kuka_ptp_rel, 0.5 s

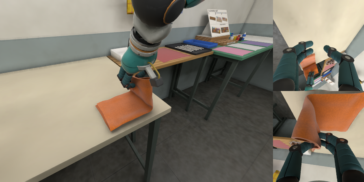R joints 87 61 -97 126 44 -74 4, 456 -200 884, 53 -12 -84, -1 99 -15, 0, tips 0 -9 144, 12 7 144, -12 7 145. L joints 81 73 -83 125 60 -49 -102, 468 159 934, 46 -29 -84, 88 1 48, 28, tips 0 23 145, 12 -22 147, -12 -22 146. Torso joints 486. Base. Head -31 34. Camera 184 -46 1060, 70 -43 -56, -52 -85 0

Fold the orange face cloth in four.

R: PTP_REL {A1 2.53, A2 -15.74, A3 -3.19, A4 -7.61, A5 2.90, A6 -14.54, A7 0.67}
R: SET_thumb({thumb_x 0.0, thumb_y 1.2, thumb_z -0.8})
L: PTP_REL {A1 -0.08, A2 -0.05, A3 -0.04, A4 -0.07, A5 -0.01, A6 0.05, A7 -0.03}
L: GRIP(27.9)
